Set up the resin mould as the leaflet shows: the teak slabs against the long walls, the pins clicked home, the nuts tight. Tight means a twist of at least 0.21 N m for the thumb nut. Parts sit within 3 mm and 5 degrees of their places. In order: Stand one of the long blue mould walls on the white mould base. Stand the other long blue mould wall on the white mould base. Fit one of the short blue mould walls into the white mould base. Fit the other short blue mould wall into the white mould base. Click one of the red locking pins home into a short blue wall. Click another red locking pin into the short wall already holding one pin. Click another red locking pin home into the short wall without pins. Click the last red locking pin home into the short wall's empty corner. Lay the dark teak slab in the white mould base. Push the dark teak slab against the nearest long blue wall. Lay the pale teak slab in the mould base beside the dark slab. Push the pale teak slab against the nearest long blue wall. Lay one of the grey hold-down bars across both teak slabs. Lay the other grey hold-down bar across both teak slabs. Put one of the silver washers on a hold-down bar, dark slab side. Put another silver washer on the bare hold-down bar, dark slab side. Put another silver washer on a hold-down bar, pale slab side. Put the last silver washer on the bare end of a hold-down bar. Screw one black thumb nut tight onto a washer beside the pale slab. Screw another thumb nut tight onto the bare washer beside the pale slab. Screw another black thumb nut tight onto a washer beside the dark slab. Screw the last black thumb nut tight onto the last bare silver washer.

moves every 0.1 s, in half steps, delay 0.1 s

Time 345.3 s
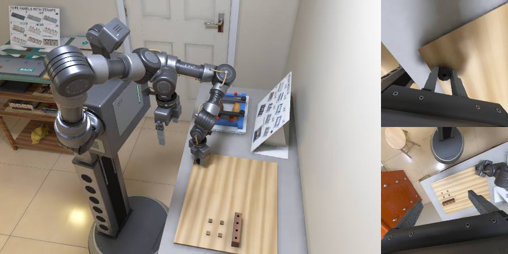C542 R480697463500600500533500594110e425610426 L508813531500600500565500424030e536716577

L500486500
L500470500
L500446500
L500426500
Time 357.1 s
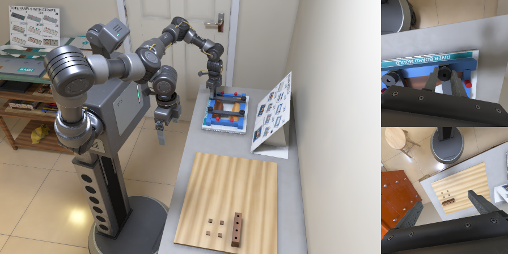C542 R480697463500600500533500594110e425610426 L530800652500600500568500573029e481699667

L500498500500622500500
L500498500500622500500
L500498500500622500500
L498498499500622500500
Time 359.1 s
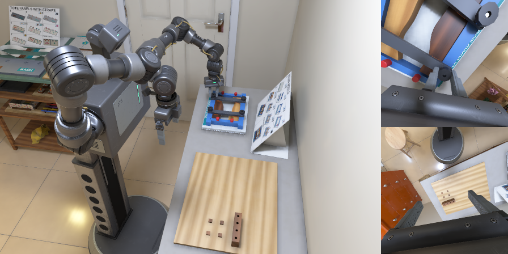C542 R480697463500600500533500594110e425610426 L530801652500600500401500485029e481699667

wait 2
L500496500
Le500498500
Le500498500
Le498498499
Le499500502
hold
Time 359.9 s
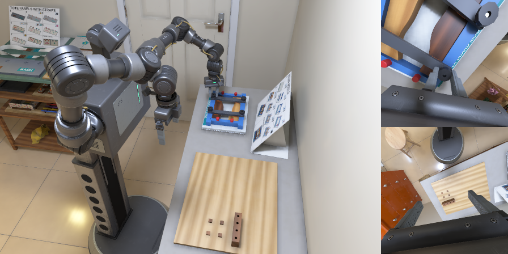C542 R480697463500600500533500594110e425610426 L530801652500600500401500485029e481699667

L500496500500500500511
hold
hold
hold
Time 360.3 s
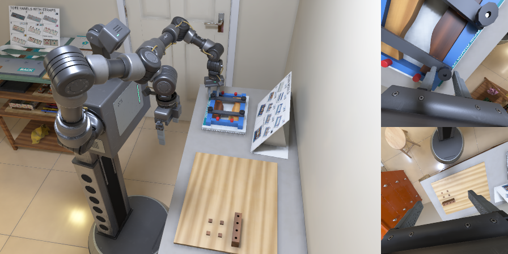C542 R480697463500600500533500594110e425610426 L531800652500600500401500485040e481699667

L498500499500478500500
L498500499500442500500
L500500500500410500500
L500500500500390500500
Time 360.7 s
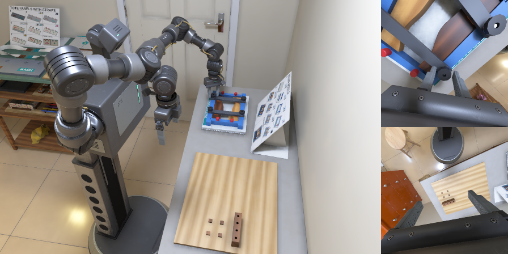C542 R480697463500600500533500594110e425610426 L531800652500600500419500442040e481699667

L500500500500382500500
L498500499500378500500
L498500499500378500500
L500498500500378500500
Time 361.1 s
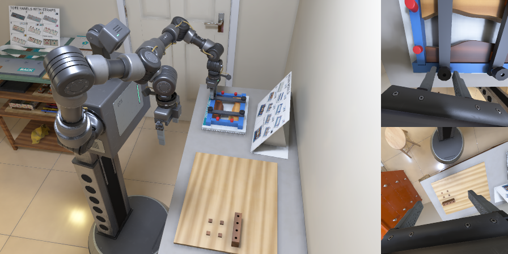C542 R480697463500600500533500594110e425610426 L530800652500600500482500402040e481699667

L500498500500378500500
L500500500500378500500
L500500500500378500500
L500500500500378500500
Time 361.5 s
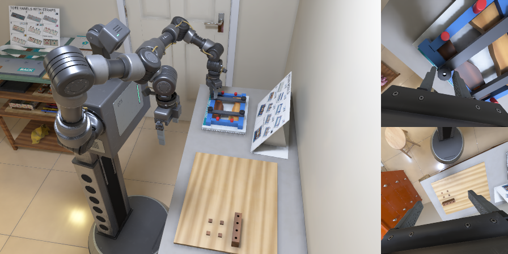C542 R480697463500600500533500594110e425610426 L531800652500600500565500424040e481699667

L500500500500380500500
L500500500500378500500
L498498499500378500500
L498498499500380500500
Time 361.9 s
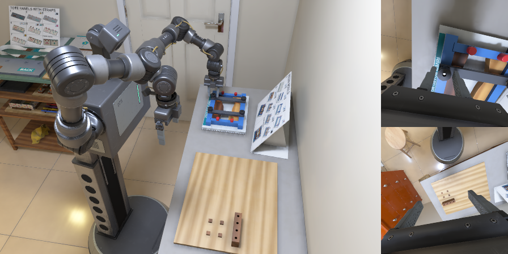C542 R480697463500600500533500594110e425610426 L531800652500600500600500501040e481699667

L500500500500378500500
L500500500499378502500
L500500500499378502500
L500500500500378500500
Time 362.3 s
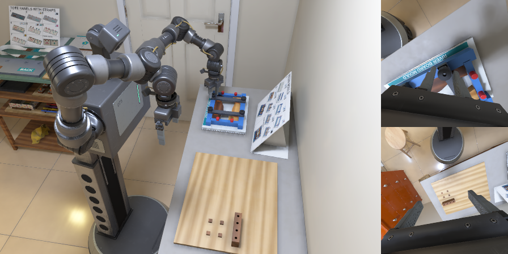C542 R480697463500600500533500594110e425610426 L530800652500600500563500578040e481699667

L500500500500382500500
L498498499500384500500
L498498499500412500478
L500500500500456500500
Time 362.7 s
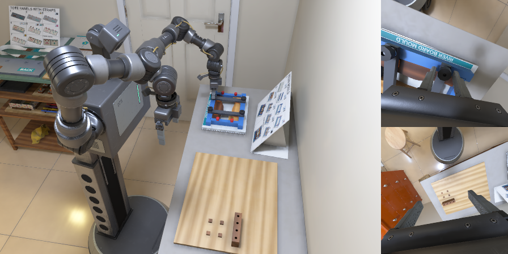C542 R480697463500600500533500594110e425610426 L530800652500600500490500599040e481699667

hold
L500500500
hold
hold
L500500500500522500500
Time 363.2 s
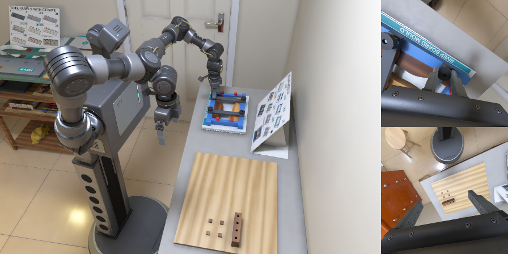C542 R480697463500600500533500594110e425610426 L530800652500600500484500599029e481699667

L500500500500558500500
L500500500500592500500
L500500500500610500500
L500500500500620500500
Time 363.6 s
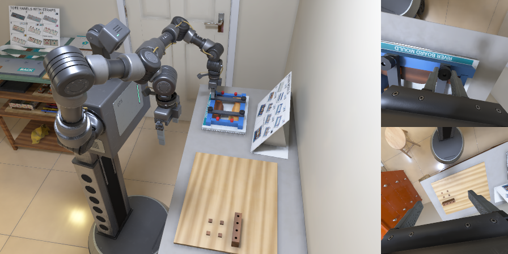C542 R480697463500600500533500594110e425610426 L530800652500600500541500591029e481699667

L500500500500620500500
L500500500500620500500
L500500500500622500500
L500500500500624500500
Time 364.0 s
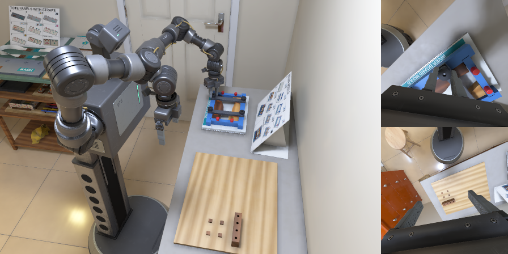C542 R480697463500600500533500594110e425610426 L530800652500600500596500527029e481699667

L500500500500622500500
L498500499500622500500
L498500499500620500500
L498500499500620500500
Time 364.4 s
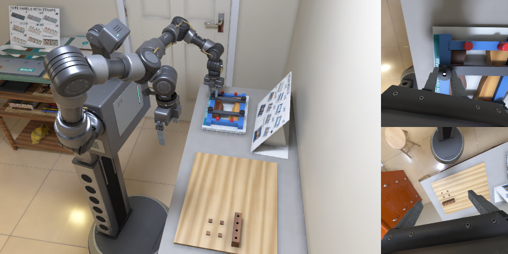C542 R480697463500600500533500594110e425610426 L531800652500600500582500443029e481699667

L498500499500620500500
L498500499500622500500
L498498499500622500500
L498498499500624500500
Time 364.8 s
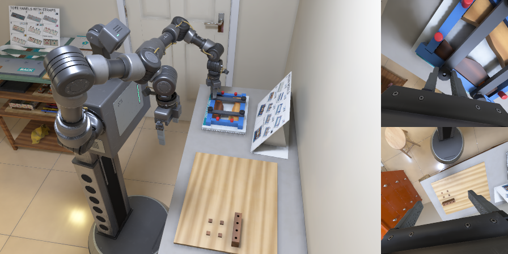C542 R480697463500600500533500594110e425610426 L531800652500600500509500400029e481699667

L498498499500622500500
L498498499500622500500
L500498500500622500500
L500498500500620500500
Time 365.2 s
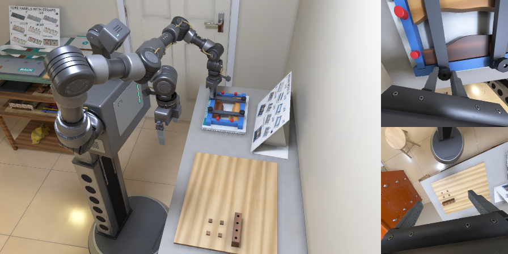C542 R480697463500600500533500594110e425610426 L531800652500600500428500430029e481699667

L500498500500616500500
L500498500500590500500
L500498500500544500500
hold
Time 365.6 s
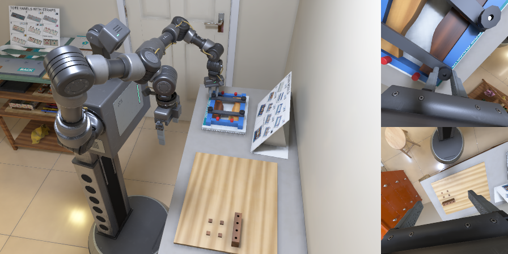C542 R480697463500600500533500594110e425610426 L531800652500600500401500484029e481698667

hold
L500498500500500500511
hold
hold
hold
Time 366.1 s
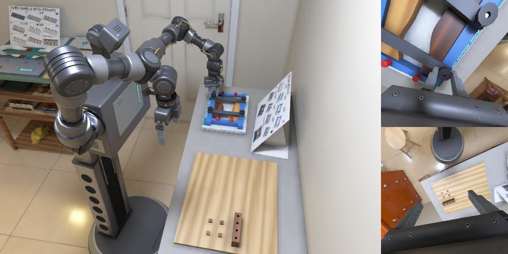C542 R480697463500600500533500594110e425610426 L531800652500600500401500485040e481698667

L498500499500494500500
L498500499500462500500
L499500502500424500500
L500500500500396500500
